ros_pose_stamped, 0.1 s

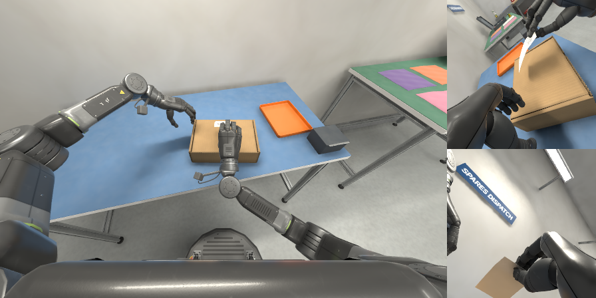R 483 -3 992, 98 0 -22, 22 0 98, 0, tips 16 42 124, 21 53 126, 5 53 125, -12 52 121, -28 49 109. L 563 174 935, 3 -12 -99, -26 96 -12, 56, tips 15 -12 125, 22 -83 126, 4 -83 125, -12 -83 121, -28 -85 110. Base. Head 0 52. Camera 81 1 1391, 60 0 -80, 0 -100 0
right_pose: {position: {x: 0.4834, y: -0.0034, z: 0.9924}, orientation: {x: 0.552, y: 0.552, z: 0.440, w: 0.444}}
right_gripper: {position: 0.0000}
right_thumb: {thumb_x: 0.0158, thumb_y: 0.0423, thumb_z: 0.1238}
right_index: {index_x: 0.0206, index_y: 0.0526, index_z: 0.1259}
right_middle: {middle_x: 0.0047, middle_y: 0.0530, middle_z: 0.1251}
right_ring: {ring_x: -0.0121, ring_y: 0.0516, ring_z: 0.1210}
right_little: {little_x: -0.0275, little_y: 0.0491, little_z: 0.1090}
left_pose: {position: {x: 0.5631, y: 0.1735, z: 0.9352}, orientation: {x: -0.132, y: 0.989, z: -0.059, w: 0.009}}
left_gripper: {position: 0.0559}
left_thumb: {thumb_x: 0.0147, thumb_y: -0.0119, thumb_z: 0.1246}
left_index: {index_x: 0.0215, index_y: -0.0828, index_z: 0.1259}
left_middle: {middle_x: 0.0037, middle_y: -0.0828, middle_z: 0.1252}
left_ring: {ring_x: -0.0123, ring_y: -0.0830, ring_z: 0.1212}
left_little: {little_x: -0.0276, little_y: -0.0849, little_z: 0.1095}
base: {forward: 0.0000, left: 0.0000, turn_left: 0.000}
head: {pan: -0.001, tilt: 0.901}

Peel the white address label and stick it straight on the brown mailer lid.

right_pose: {position: {x: 0.4843, y: -0.0042, z: 0.9894}, orientation: {x: 0.552, y: 0.552, z: 0.440, w: 0.444}}
right_gripper: {position: 0.0001}
right_thumb: {thumb_x: 0.0187, thumb_y: 0.0563, thumb_z: 0.1185}
right_index: {index_x: 0.0201, index_y: 0.0419, index_z: 0.1216}
right_middle: {middle_x: 0.0047, middle_y: 0.0483, middle_z: 0.1229}
right_ring: {ring_x: -0.0121, ring_y: 0.0515, ring_z: 0.1210}
right_little: {little_x: -0.0276, little_y: 0.0490, little_z: 0.1090}
left_pose: {position: {x: 0.5639, y: 0.1678, z: 0.9358}, orientation: {x: -0.124, y: 0.991, z: -0.056, w: 0.009}}
left_gripper: {position: 0.0507}
left_thumb: {thumb_x: 0.0148, thumb_y: -0.0159, thumb_z: 0.1246}
left_index: {index_x: 0.0205, index_y: -0.0788, index_z: 0.1259}
left_middle: {middle_x: 0.0037, middle_y: -0.0788, middle_z: 0.1252}
left_ring: {ring_x: -0.0123, ring_y: -0.0780, ring_z: 0.1212}
left_little: {little_x: -0.0276, little_y: -0.0819, little_z: 0.1095}
base: {forward: -0.0001, left: 0.0002, turn_left: 0.000}
